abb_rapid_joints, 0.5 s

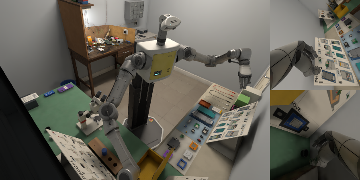R joints 38 54 -45 58 22 -54 38, 707 -675 70, -15 -46 -88, 94 -33 2, 44, tips 14 21 134, 26 81 136, 6 80 135, -11 43 71. L joints 9 68 22 130 83 -81 -18, 522 437 372, 32 15 -94, -63 77 -10, 38, tips 14 -23 134, 26 -77 135, 7 -77 135, -11 -43 71. Torso joints 792. Base. Camera 850 -702 956, -66 42 -62, 50 87 7
T_ROB_R: MoveAbsJ [37.6,54.3,-45.5,57.9,22.4,-53.6,37.6], vmax, fine, tool0;
T_ROB_R: g_MoveTo 43.6;
T_ROB_R: Set_thumb [13.7,20.8,133.9];
T_ROB_R: Set_index [25.6,80.7,135.6];
T_ROB_R: Set_middle [6.4,80.4,135.5];
T_ROB_R: Set_ring [-10.6,43.5,71.4];
T_ROB_L: MoveAbsJ [8.7,67.7,21.7,130.3,82.7,-81.3,-18.1], vmax, fine, tool0;
T_ROB_L: g_MoveTo 37.9;
T_ROB_L: Set_thumb [14.1,-23.3,134.0];
T_ROB_L: Set_index [25.8,-77.5,135.1];
T_ROB_L: Set_middle [7.0,-77.5,135.2];
T_ROB_L: Set_ring [-10.7,-43.4,71.2];
Set_torso [791.9];
Set_base [0.0,0.0,0.0];

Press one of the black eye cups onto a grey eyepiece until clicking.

T_ROB_R: MoveAbsJ [38.2,52.0,-46.2,52.5,21.5,-50.0,37.4], vmax, fine, tool0;
T_ROB_R: g_MoveTo 43.5;
T_ROB_R: Set_thumb [13.7,20.6,134.1];
T_ROB_R: Set_index [25.6,80.4,135.7];
T_ROB_R: Set_ring [-10.6,43.5,72.0];
T_ROB_L: Set_thumb [14.0,-23.1,134.0];
T_ROB_L: Set_index [25.8,-78.0,135.1];
T_ROB_L: Set_ring [-10.6,-43.5,70.6];
